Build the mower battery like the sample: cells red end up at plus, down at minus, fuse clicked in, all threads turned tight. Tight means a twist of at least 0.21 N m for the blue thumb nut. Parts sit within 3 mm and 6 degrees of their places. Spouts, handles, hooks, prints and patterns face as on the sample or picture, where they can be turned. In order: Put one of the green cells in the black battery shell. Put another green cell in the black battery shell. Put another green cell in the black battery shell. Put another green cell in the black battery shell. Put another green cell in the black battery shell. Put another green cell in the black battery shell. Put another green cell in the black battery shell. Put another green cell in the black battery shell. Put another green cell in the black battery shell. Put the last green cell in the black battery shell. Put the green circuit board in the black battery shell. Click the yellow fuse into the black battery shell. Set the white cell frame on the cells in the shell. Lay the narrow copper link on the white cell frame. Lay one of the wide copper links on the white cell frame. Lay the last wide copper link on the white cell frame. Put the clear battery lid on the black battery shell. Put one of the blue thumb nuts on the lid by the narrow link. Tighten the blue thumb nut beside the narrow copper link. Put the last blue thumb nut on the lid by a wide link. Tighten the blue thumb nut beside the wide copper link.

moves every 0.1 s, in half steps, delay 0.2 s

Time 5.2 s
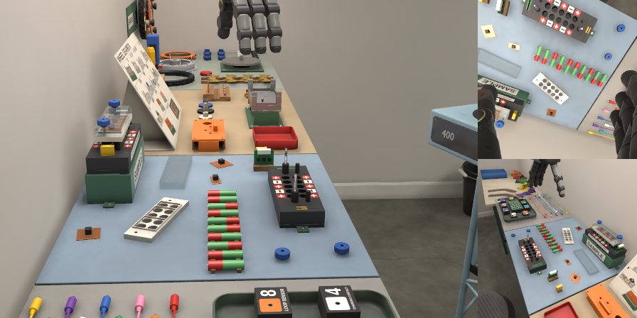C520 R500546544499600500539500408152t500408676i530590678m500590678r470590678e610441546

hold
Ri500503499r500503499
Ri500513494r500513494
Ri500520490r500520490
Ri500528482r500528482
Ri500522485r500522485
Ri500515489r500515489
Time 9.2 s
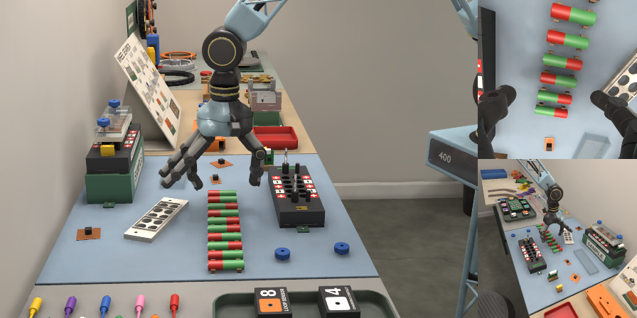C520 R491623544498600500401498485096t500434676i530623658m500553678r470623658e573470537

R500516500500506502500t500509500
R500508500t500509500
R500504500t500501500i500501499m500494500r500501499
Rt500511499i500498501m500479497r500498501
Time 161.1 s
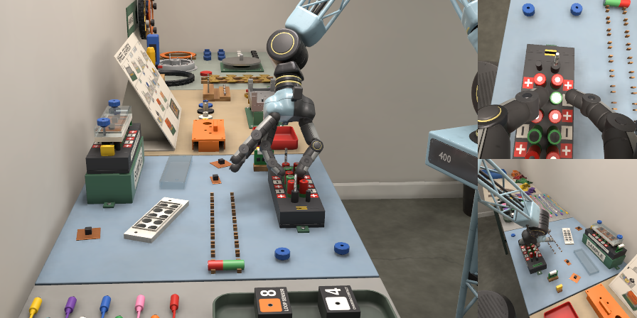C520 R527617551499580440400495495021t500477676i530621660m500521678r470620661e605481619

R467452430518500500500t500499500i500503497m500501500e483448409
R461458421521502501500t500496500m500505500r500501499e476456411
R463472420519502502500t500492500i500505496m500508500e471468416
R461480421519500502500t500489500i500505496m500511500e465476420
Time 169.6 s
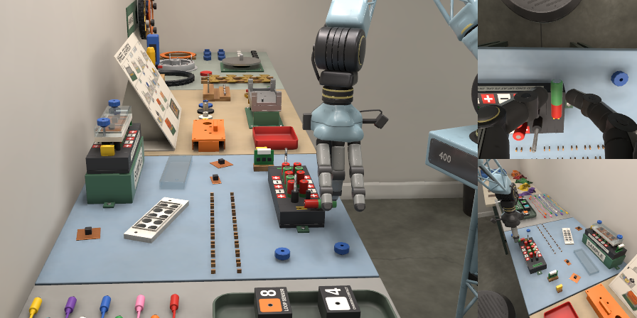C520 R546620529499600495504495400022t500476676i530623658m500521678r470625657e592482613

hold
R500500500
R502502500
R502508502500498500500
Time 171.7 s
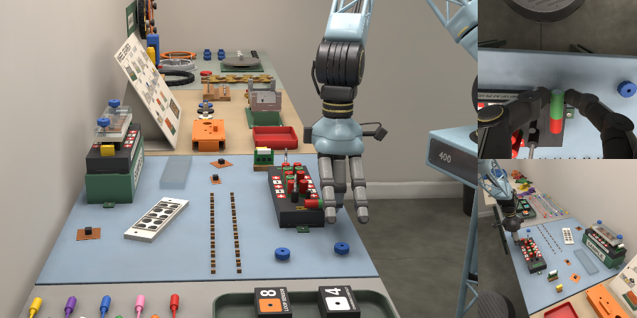C520 R547627529499600495506495400015t500480676i530623658m500518678r470625657e587485613

R500488500t500502499i500498501m500496499
R498478500i500501499
R498470498r500496503
R496462499500500502500
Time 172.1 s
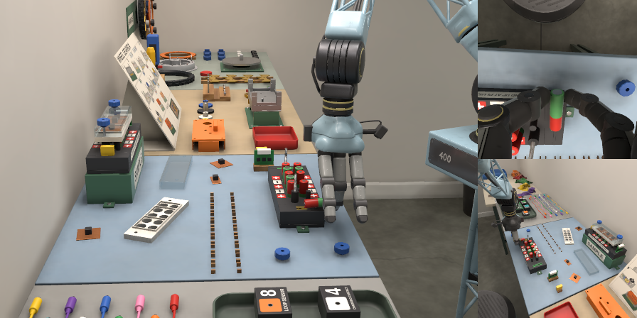C520 R547625529499600495506495400015t500479676i530616664m500518678r470620661e588484613

R496456499499500506500e539486508
R490454500498500511500e546482506
R485456499499500513500e548480501
R479462499499500515500e540480495
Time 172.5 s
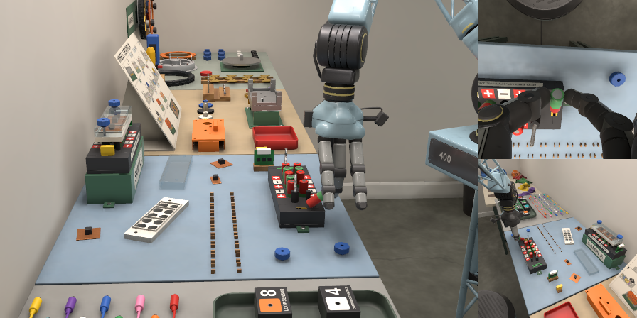C520 R546617528496600494506495400015t500479676i530616664m500518678r470617663e593481614

R477468497499500513500e530484495
R479476499500500510500e519488496
R484486500499498506500e509494496
R491494498e504498499
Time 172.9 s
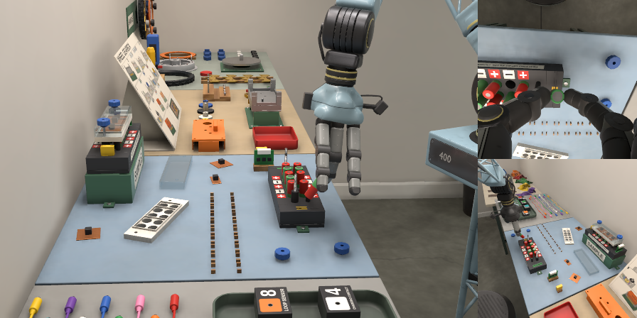C520 R542610528488599494506495400015t500479676i530616664m500518678r470617663e602478614

R496498501e502498500
hold
hold
hold
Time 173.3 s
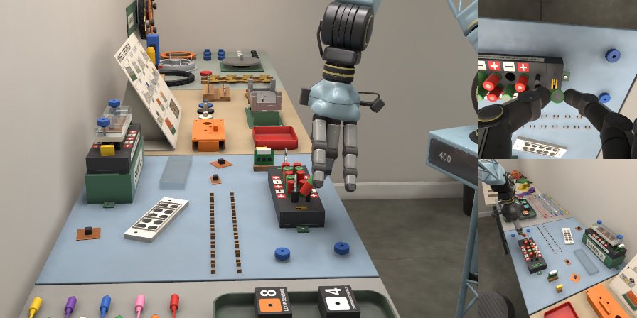C520 R540608528486599494507494400015t500479676i530616664m500518678r470617663e603477613

R504494507499510494500t500505499i500502498m500493498r500497502
R506490517499522486500t500506498i500499501m500491496r500492505
R506484536496538472500i500496503r500492505
R501482549491550463500i500496503m500491496r500492505e501536547
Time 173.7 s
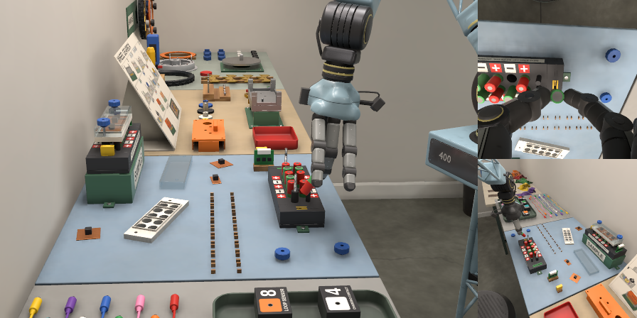C520 R540608529488599494503494400014t500480676i530615665m500517678r470615664e603477614

R494482561486560456500i500495503m500491497r500492505
R485486567479564454500r500492505
R472494566476564456500i500496502r500492504
R465502561475562461500i500494504r500492504
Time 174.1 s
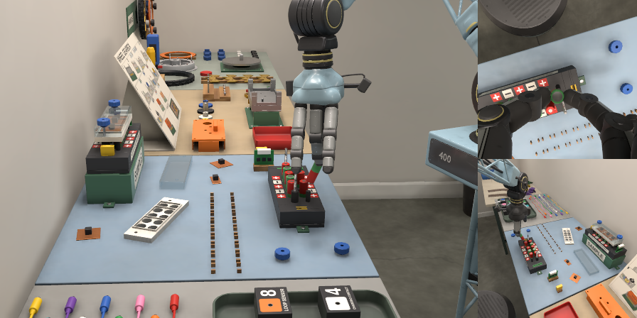C520 R541604539510599487466491406014t500480676i530610669m500517678r470605671e604482622

R466514547476550468500i500492504r500493504
R470526530481538478500e489562550
R481538515489522488500
R491540504i500495502
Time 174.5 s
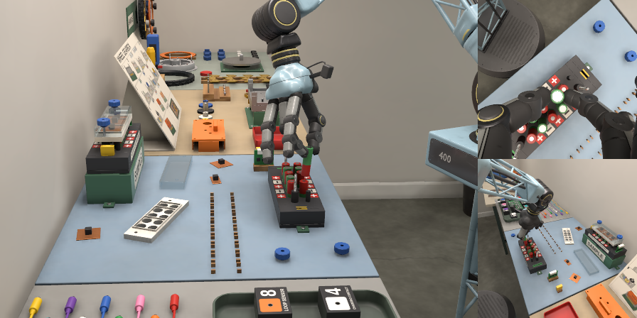C520 R535605549524590463431489429014t500480676i530603673m500517678r470597675e605494634

R500534498500502500500i500494503
R502524498
R500512500
hold
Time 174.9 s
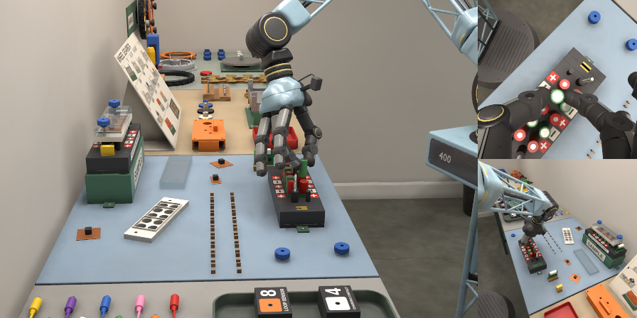C520 R533613550525587458425490434014t500480676i530596675m500517678r470595677e601502639

hold
hold
R500500500502500500500
R500500500505500497500
R500502500507500496500
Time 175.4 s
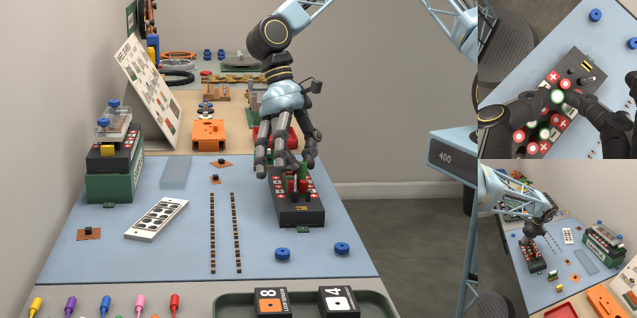C520 R533614551525587458425489434014t500480676i530595677m500517678r470595677e601502639

R500504498509500496500
R500508500
R500510498
R500510500
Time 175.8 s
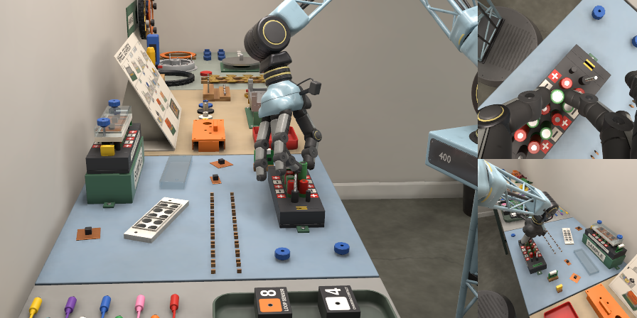C520 R533614551526589462425494434014t500480676i530594677m500517678r470595677e599500636

R500506500
R500504500
hold
hold
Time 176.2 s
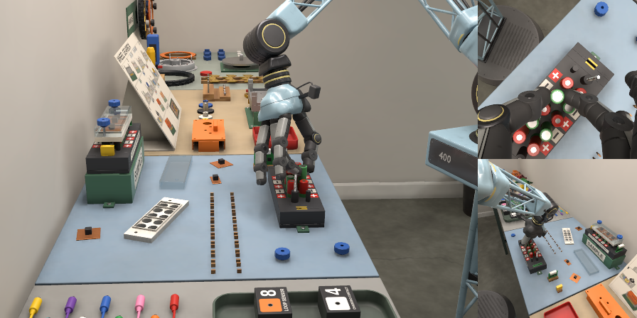C520 R533616550527589463425495434014t500480676i530594677m500517678r470595677e597500636

hold
R500502500
R500504500
R500508500
R500508500t500504499m500493498
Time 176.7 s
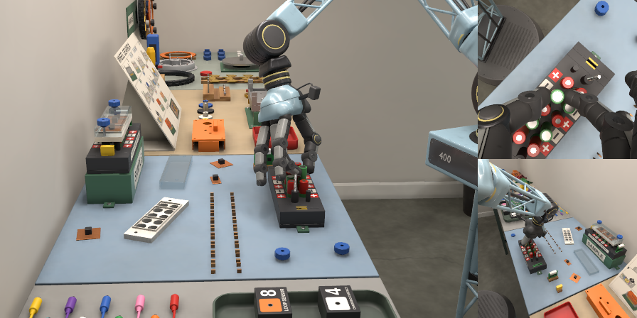C520 R533617551527589463425495434014t500480676i530594677m500517678r470595677e597500636

Rt500501499m500498499
Rt500499500m500501500
hold
Rt500499500m500501500
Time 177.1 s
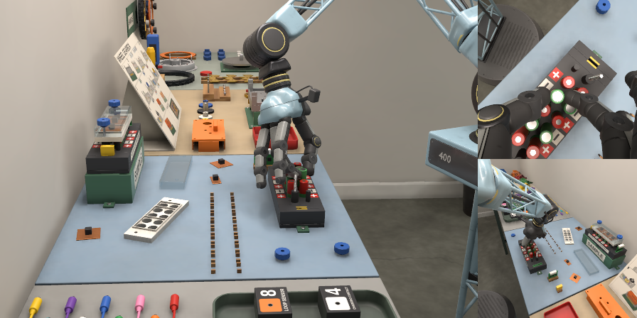C520 R533618551527589463425495434015t500480676i530594677m500518678r470595677e596501636

Rt500499500
Rt500498500m500501500
Ri500507497r500507497
R500496500i500517491m500502500r500517491
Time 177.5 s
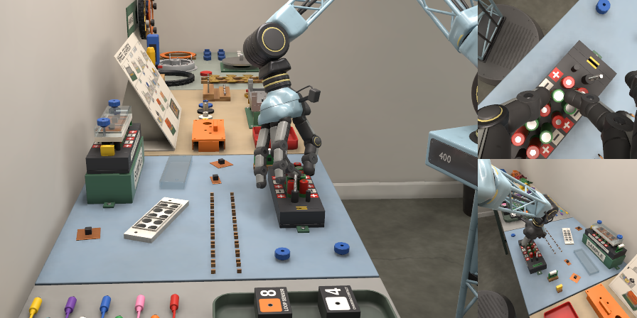C520 R533618551527589463425495434017t500478676i530594677m500519678r470595677e596501636

R502484500i500522486r500521487e506496501
R500472502i500520486r500518488e514490499
R497476513502500502500i500514490r500514489e518486496
R491488531507500505500i500509493r500509492e519486496
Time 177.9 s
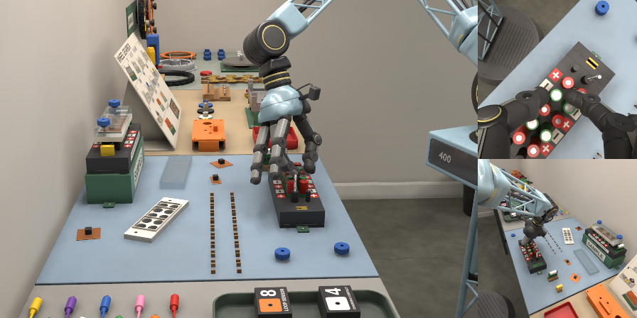C520 R533616551527589463425495434020t500477676i530612667m500521678r470612667e597500636

R480494558512502509500i500505496r500505495e528480496
R474496582515504513500t500498500m500502500r500505496
R469498599520514516500t500495500m500505500r500505496
R469502608522526515500t500491500i500501499m500508500e548454479
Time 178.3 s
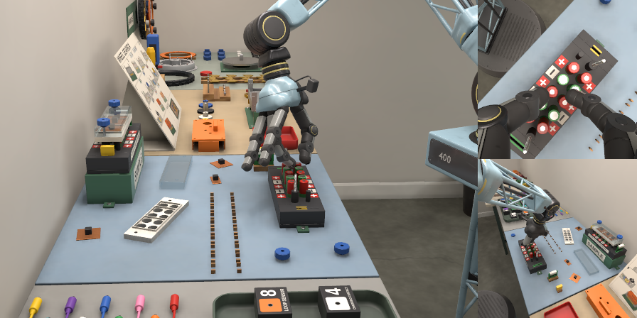C520 R530613559522592468425495434021t500477676i530623658m500521678r470619662e601497635

R468504612526542515500t500489500m500511500r500504497e546448469
R466506612526552515500t500488500m500512500e538446458
R466512610527560512500t500488500m500512500e520444444
R467516606529560510500t500490500m500510500e499448441
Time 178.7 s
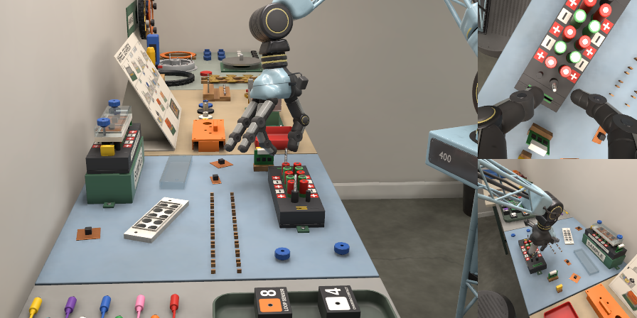C520 R523614581508597479413496451039t500468676i530624657m500530678r470625657e610489632

R472520591524554507500t500493500e482462449
R477524571520542506500e473476461
R486522544515528503500e476488475
R490518521509514502500e480496486
